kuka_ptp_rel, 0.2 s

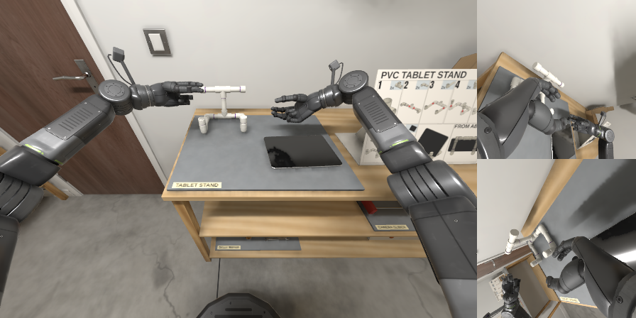R joints 87 30 -49 52 106 -75 89, 695 -135 149, 0 100 0, 48 0 -88, 43, tips 15 18 124, 24 76 125, 6 76 125, -10 40 66, -21 39 60. L joints 91 43 -69 70 134 -36 49, 691 133 211, 0 -100 1, -96 0 28, 44, tips 15 -17 124, 23 -76 125, 6 -76 125, -10 -40 66, -21 -40 59. Torso joints 177. Base. Head 0 35. Camera 165 -1 411, 71 0 -70, 0 -100 0

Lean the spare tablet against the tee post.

R: PTP_REL {A1 0.13, A2 -0.32, A3 -0.06, A4 -0.67, A5 -0.03, A6 -0.08, A7 -0.30}
L: PTP_REL {A1 -0.10, A2 -0.27, A3 0.11, A4 -0.56, A5 0.12, A6 -0.25, A7 -0.29}
L: GRIP(43.5)
SET_base({forward -21.7, left -8.7, turn_left -0.10})
